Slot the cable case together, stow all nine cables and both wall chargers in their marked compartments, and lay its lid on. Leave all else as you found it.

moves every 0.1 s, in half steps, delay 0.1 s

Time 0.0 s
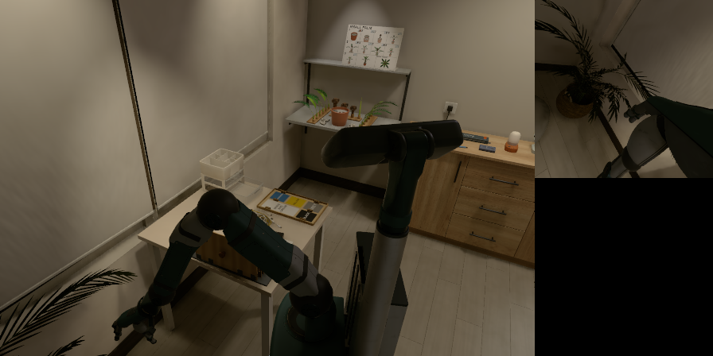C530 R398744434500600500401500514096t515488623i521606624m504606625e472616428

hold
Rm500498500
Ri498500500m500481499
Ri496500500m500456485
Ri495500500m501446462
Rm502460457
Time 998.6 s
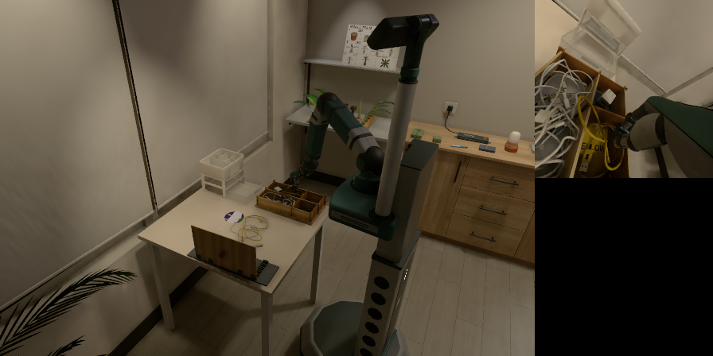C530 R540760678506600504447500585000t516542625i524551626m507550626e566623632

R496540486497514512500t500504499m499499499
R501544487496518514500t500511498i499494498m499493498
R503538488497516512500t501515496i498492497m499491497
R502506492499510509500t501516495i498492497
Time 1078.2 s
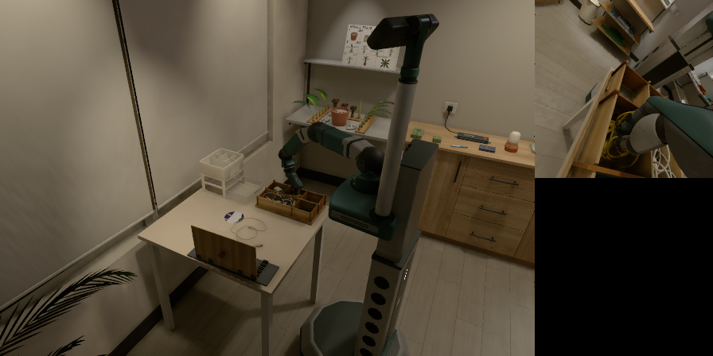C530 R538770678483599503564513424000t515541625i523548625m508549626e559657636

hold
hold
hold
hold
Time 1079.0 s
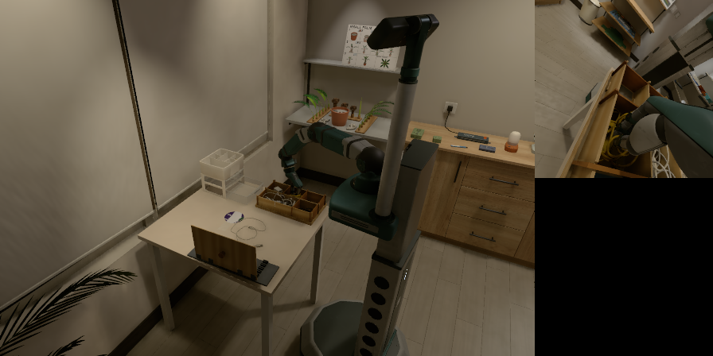C530 R538769678483598503564513424000t515542624i524551625m507550625e559657636

R501492503t500485501i500514500m499515500
R504490500t500493500
R503488499i499503499
R500486500m500501500
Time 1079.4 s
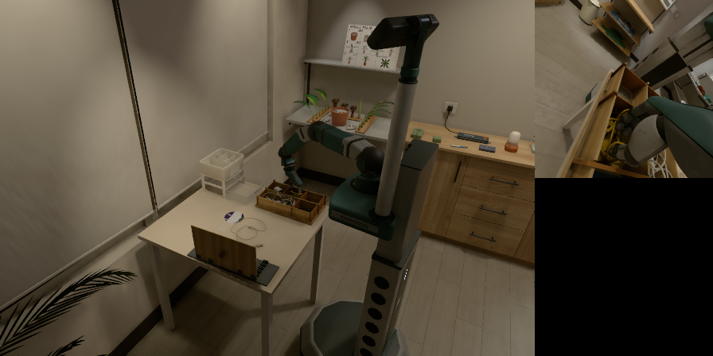C530 R538767678483598503564513424025t515527625i524566626m506567625e559656636

R495480504
R492474509
R491468511
R491464511
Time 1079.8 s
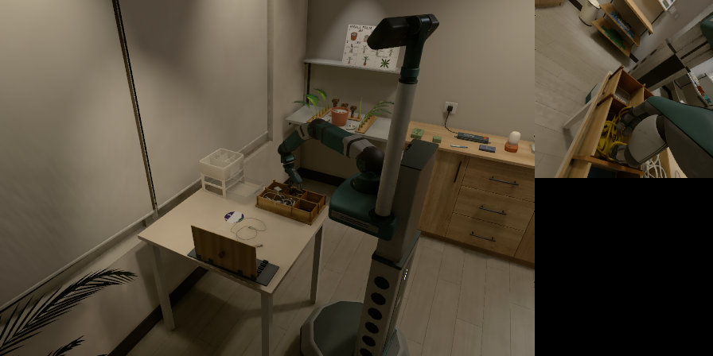C530 R537763680483598503564513424026t515527624i524567625m506567625e559653636

R493466508
R495470504
R497484501
hold
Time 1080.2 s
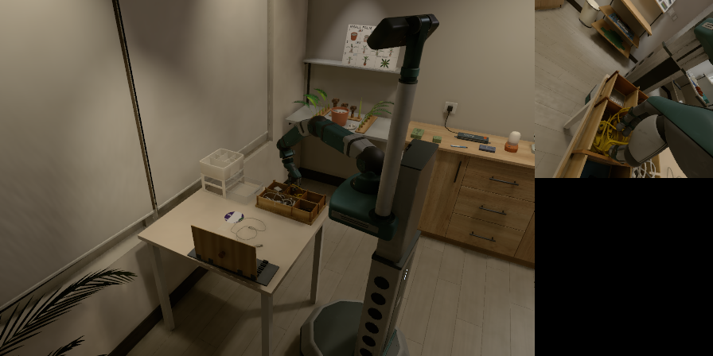C530 R535756681483598503564513424026t515527624i524567625m506567625e559649636

R500500500
hold
R500496500
R500476500
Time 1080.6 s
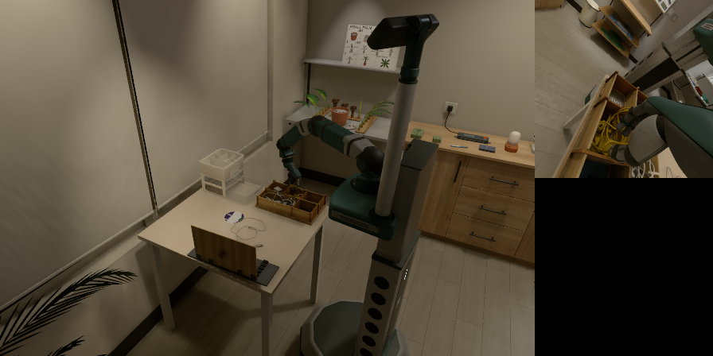C530 R535756681483599503564513424026t515527624i524567625m506567625e559649636

R500454500
R500442500
R500446500
R500466500
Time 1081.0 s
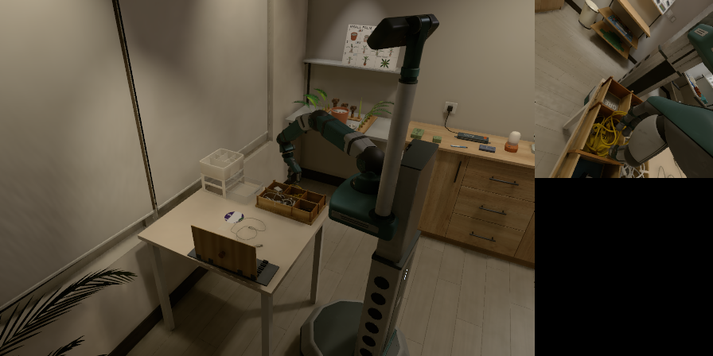C530 R535747681483598503564514424026t515527624i524567625m506567625e559642635

R500486500
hold
hold
hold
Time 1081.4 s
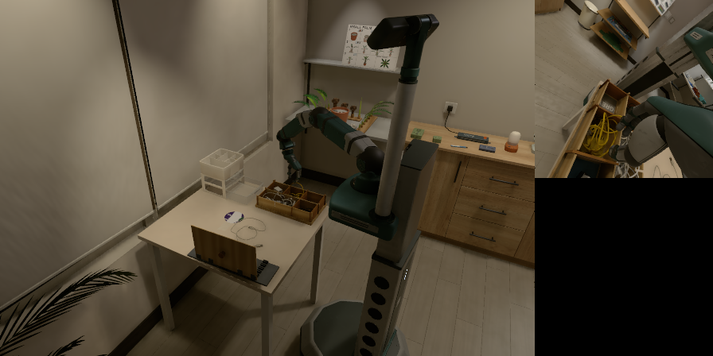C530 R535744681483599503564513424026t515527624i524567625m506567625e560639634

hold
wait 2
R517498503498464527500
R534498506497426549500
R543494506499406557500
